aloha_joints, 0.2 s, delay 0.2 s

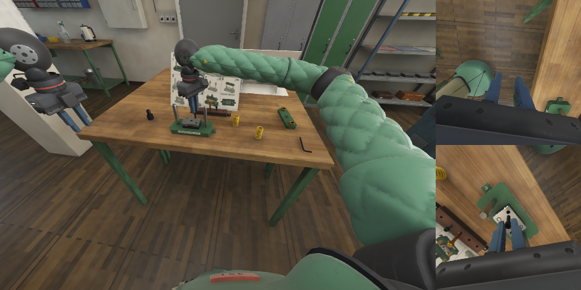R joints 92 33 -82 106 -86 99 -150, 727 -39 990, 0 -1 -100, -69 73 0, 12. L joints 107 67 -92 122 102 -97 -64, 623 340 1031, 0 0 -100, 86 -50 0, 26. Torso joints 551. Camera 143 -15 1315, 71 -16 -69, -21 -98 0
[1.870, 1.169, -1.614, 2.132, 1.787, -1.700, -1.123, 0.23, 1.612, 0.570, -1.423, 1.851, -1.499, 1.726, -2.611, 0.11, 0.551]

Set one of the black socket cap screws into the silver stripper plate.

[1.869, 1.169, -1.614, 2.132, 1.787, -1.700, -1.123, 0.23, 1.598, 0.573, -1.431, 1.857, -1.514, 1.715, -2.609, 0.00, 0.551]
